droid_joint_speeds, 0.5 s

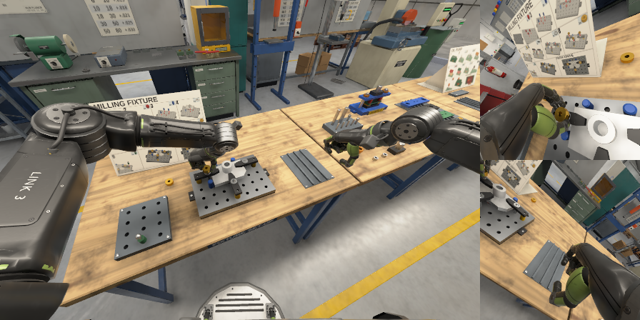R joints 102 76 -103 107 88 -51 8, 491 -333 165, 0 0 -100, 91 42 0, 21, tips 16 21 106, 17 72 108, 6 44 74, -10 40 66, -21 39 60. L joints 97 16 -111 90 70 -97 135, 520 115 94, -1 1 -100, -49 -87 0, 25, tips 16 -27 124, 24 -67 125, 6 -68 125, -10 -40 65, -21 -40 58. Torso joints 459. Base. Head -1 46. Camera 105 -4 568, 69 -1 -72, -2 -100 0

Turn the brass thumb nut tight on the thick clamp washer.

[-0.01, 0.00, 0.00, 0.00, 0.00, 0.01, 0.00, 0.78, 0.000, 0.000, 0.000, 0.000, 0.000, 0.000, 0.000, 0.000, 0.000, 0.000, 0.000, 0.000, 0.000, 0.000, 0.000, 0.18, 0.58, -0.23, 0.58, -0.58, 1.21, -1.51, 0.90, -0.001, -0.007, -0.003, -0.001, 0.005, -0.002, 0.000, 0.004, -0.001, 0.000, 0.000, -0.008, 0.002, -0.002, -0.004, 0.003, 0.000, 0.000, 0.000, 0.00, 0.00]
